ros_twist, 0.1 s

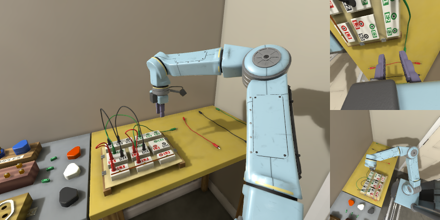R 539 -6 151, 0 2 -100, 100 4 0, 30. Camera 0 198 426, 84 -35 -41, -39 -92 -4

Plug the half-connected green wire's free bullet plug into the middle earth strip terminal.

twist: {linear: {x: 0.072, y: -0.057, z: -0.117}, angular: {x: -0.73, y: -0.03, z: 0.01}}
gripper: {position: 0.030}
